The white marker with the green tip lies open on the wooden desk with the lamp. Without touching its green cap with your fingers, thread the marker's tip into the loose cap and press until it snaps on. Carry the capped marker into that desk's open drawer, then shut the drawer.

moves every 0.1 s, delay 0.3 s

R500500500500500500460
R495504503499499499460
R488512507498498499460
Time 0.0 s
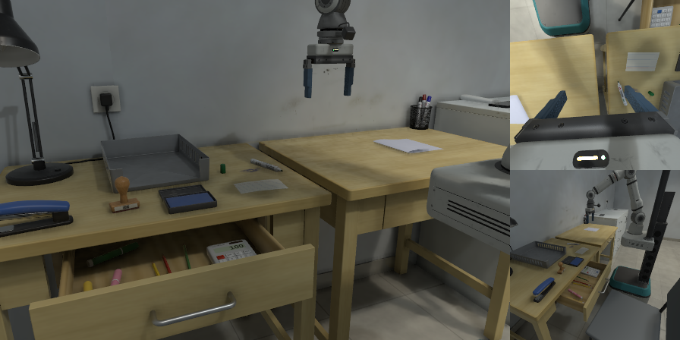C517 R546530509500600500408500462110e611427460

R478521512496496498460
R471527517495494497460
R466531520494494496460
R464533521494494496467
R464534520494493497500
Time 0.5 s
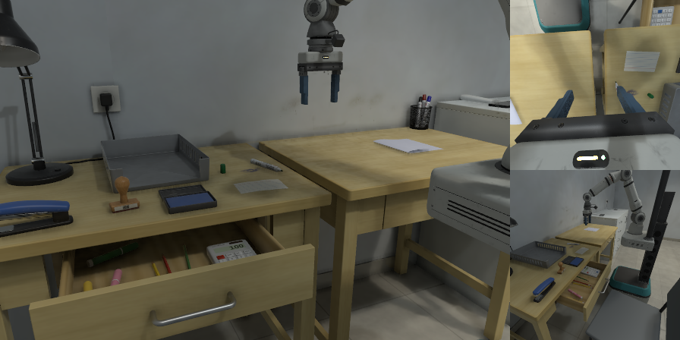C517 R538538514503600495410501456074e600434468

R464534520494493497500
R464534521495493497500
R464534521495493497500
R466532520494494497500
R467530520494495497500
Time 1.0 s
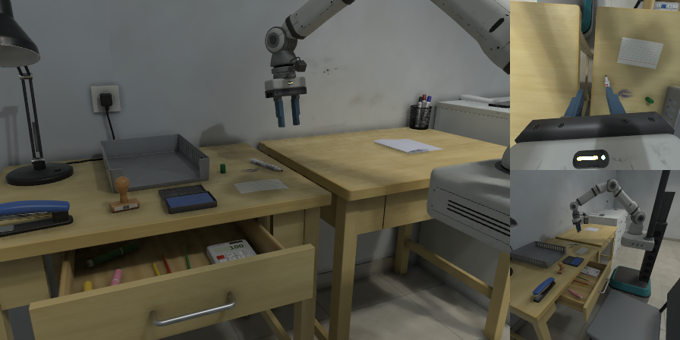C517 R520554524511598485415501447041e583453481

R470527518496495498500
R476521514497496498500
R483515510498497499500
R489509506499498500500
R494504503499499500500
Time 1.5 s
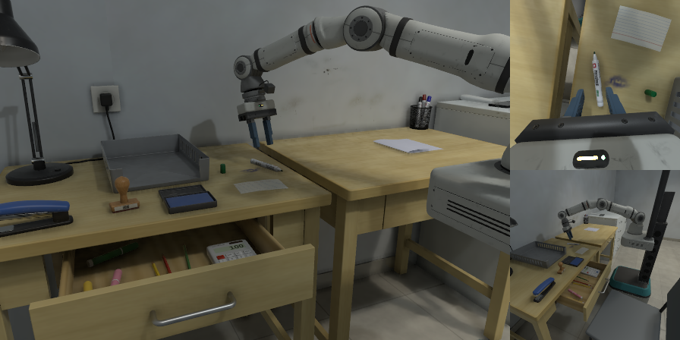C517 R503571534519595477422501438041e566489493

hold
R500501501e499513501
Re500504500
hold
hold
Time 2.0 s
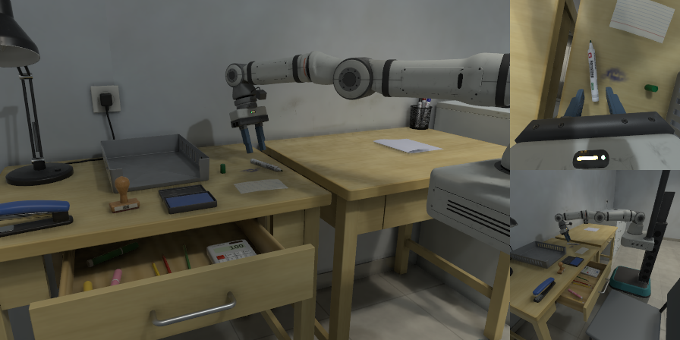C517 R499574536521595475424500436041e562518496

hold
hold
R502508498
R505516495
R506517494
R505514495
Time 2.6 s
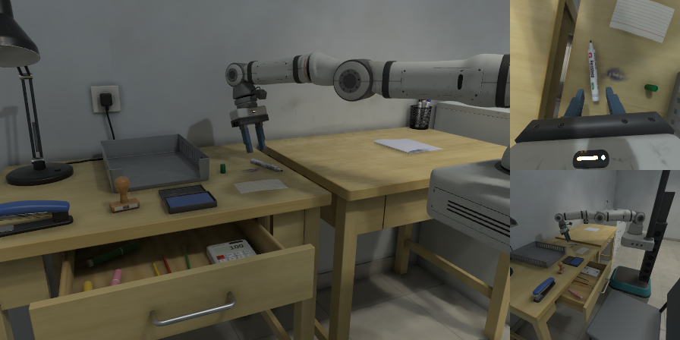C517 R499575536521595475423500436041e562519496

R503513497
R502510497
R501505498
hold
hold
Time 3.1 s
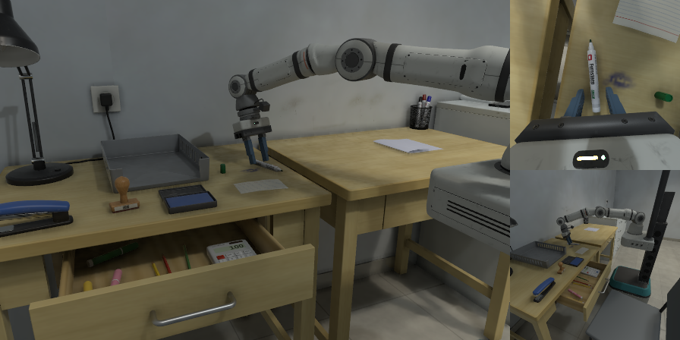C517 R502584534521595475423500436041e562506495

hold
R501500500500500500460
hold
hold
hold
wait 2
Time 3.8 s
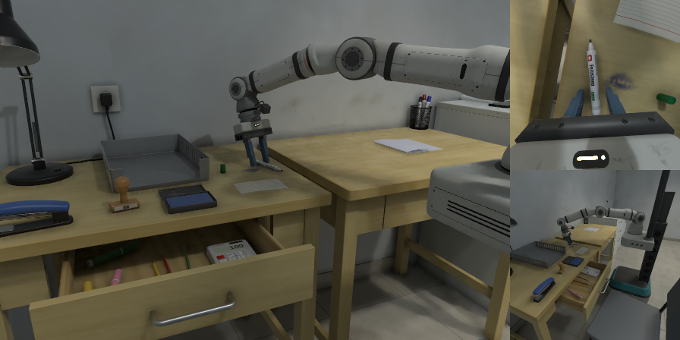C517 R502584533521595475423500436037e563506495

hold
hold
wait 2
R501492493502498501500
R502485484503496503500
R504481473505493506500
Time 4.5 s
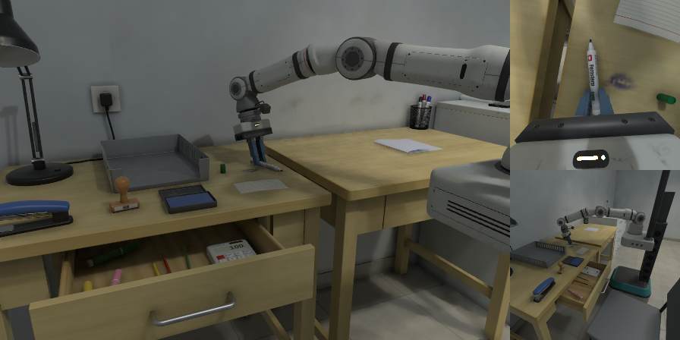C517 R502584533521595475423500436015e563506495

R506484464506491507500
R508484458508489508500
R509485455508488509500
R509486456507489509500
R508488460506490508500
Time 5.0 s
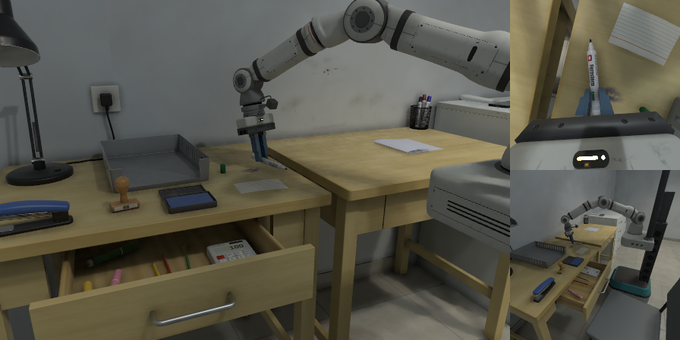C517 R503578523516597483430499429015e565481487

R506490469505492506500
R504493478504493504500
R502497488502484502500
R500499496500471501500
R500500500499460500500
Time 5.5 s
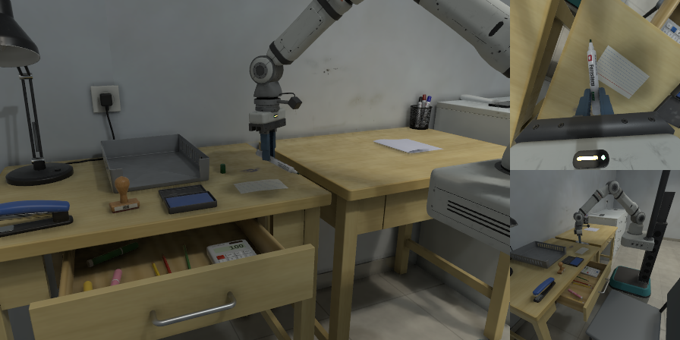C517 R508570501501600499446500416015e574454469

R500500501500453500500
R500500500500450500500
R500500500500449500500
R500500500500449500500
R500499500501448500500
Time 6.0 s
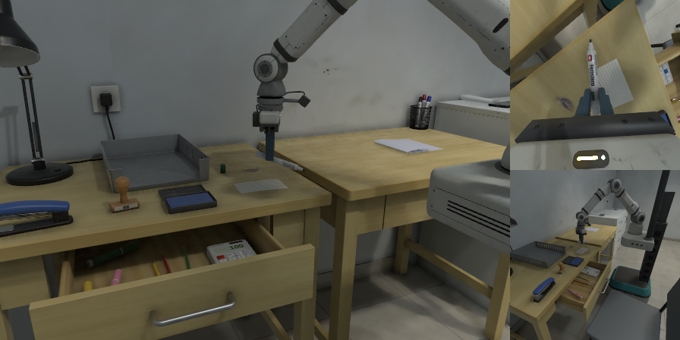C517 R508570499500600500499500400015e574454468

R500499500501448500500
R500500500500449499500
R500500500500455499500
R499500500500462500500
R492501496502474500500
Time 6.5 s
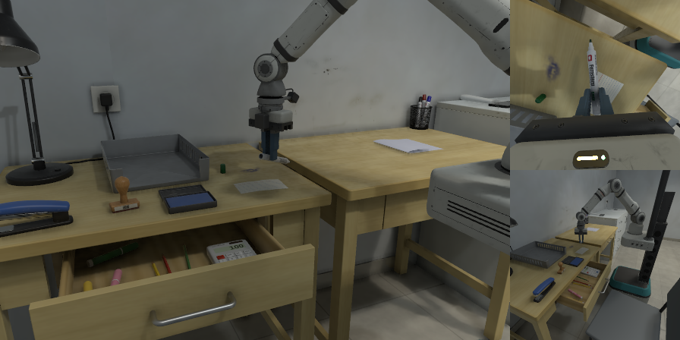C517 R508570499499600500581501442015e574453468

R481502492505485500500
R470504488508488501500
R463505486509487501500
R461507484510487501500
R462509484509487501500
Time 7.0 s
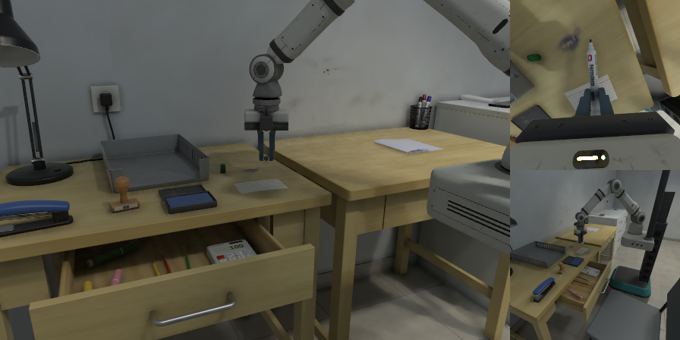C517 R504571497500600503600500498015e572455467

R470510486507490501500
R480511490505493501500
R489509494503496501500
R495505497502498501500
R499503499
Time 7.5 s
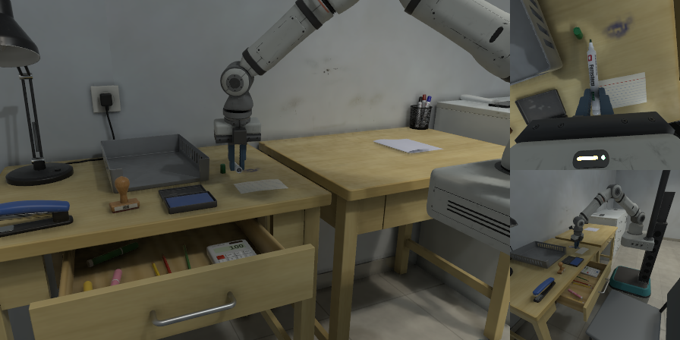C517 R485575489497598519598500520015e561465458

hold
hold
hold
R500500504
R499500509
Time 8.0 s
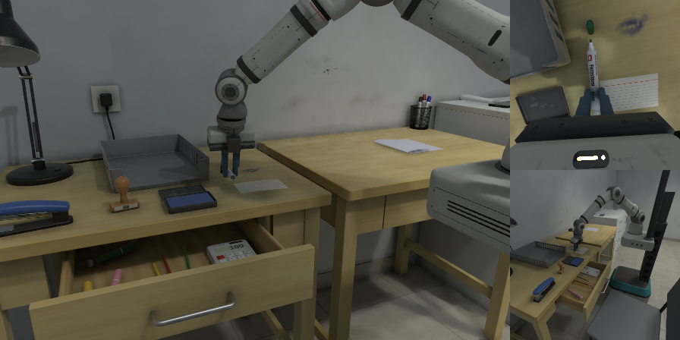C517 R482578488495597522597500524015e559467457

R498500512
R498498513
R498497513
R497496513
R496496513
R497497512
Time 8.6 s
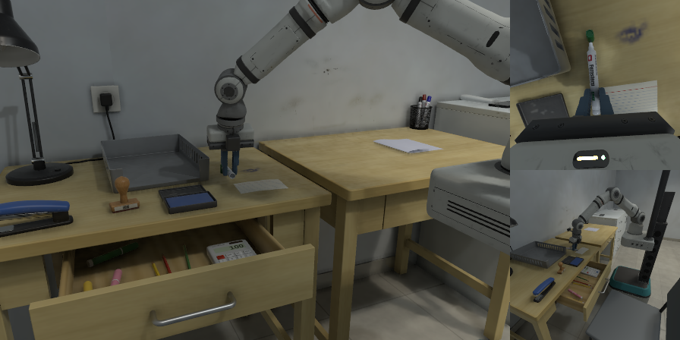C517 R481578492495597522597500524015e559469459

R499498508
hold
hold
R500500499
hold
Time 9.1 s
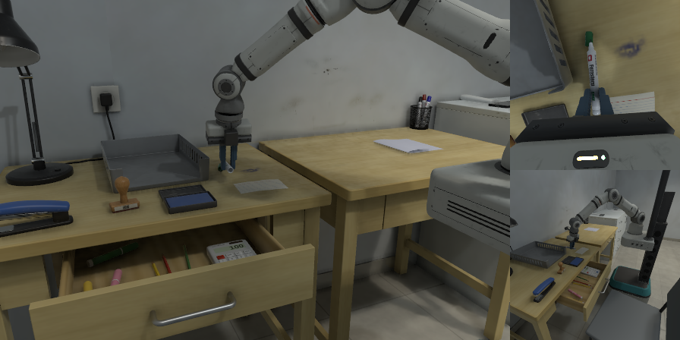C517 R480576499495597522597500524015e559471462

hold
R502503493
R503507486
R503509486
R502509490
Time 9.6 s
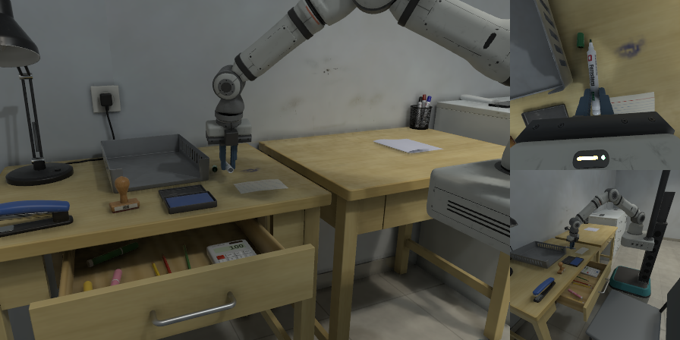C517 R480576498495597522597500524015e559471462

R502507495
R501504497
hold
R500501499
hold
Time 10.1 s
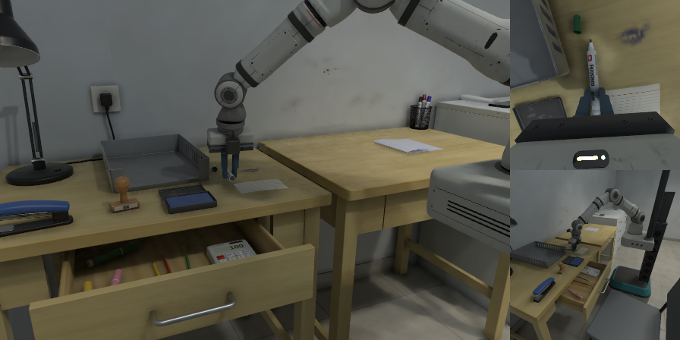C517 R481580493495597522597500524015e558470460

hold
hold
R493500502500499500500
R487501503501498500500
R487502502501498500500
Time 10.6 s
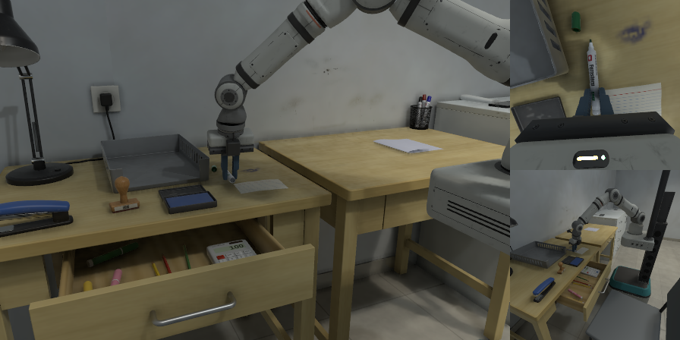C517 R481581492495597522597500524015e558471460

R492502501501498501500
R495500501
R497500501
hold
hold
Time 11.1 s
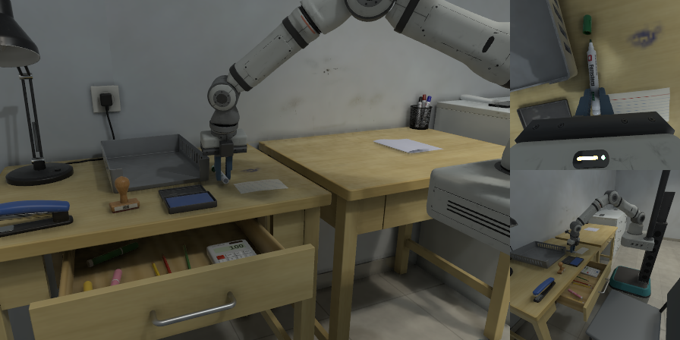C517 R476582493494597523596500527015e556475460

hold
R498500505
R497500510
R497501511
R498501508
